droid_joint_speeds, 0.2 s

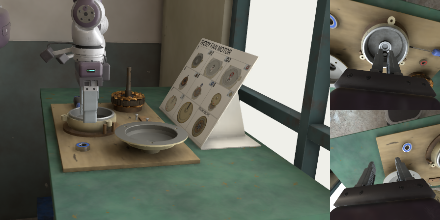R joints 13 33 27 122 4 -2 -16, 324 -248 952, 0 0 -100, 0 100 0, 54. L joints -31 44 30 95 0 12 32, 368 3 906, -1 1 -100, -1 100 1, 15. Torso joints 839. Base. Camera 199 -1208 1238, 29 92 -27, 96 -29 6

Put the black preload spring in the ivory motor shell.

[0.00, 0.00, 0.00, 0.00, 0.00, 0.00, 0.00, 0.43, 0.00, 0.16, 0.03, -0.11, 0.00, -0.08, 0.00, 0.88, 0.000, 0.000, 0.000, 0.00]
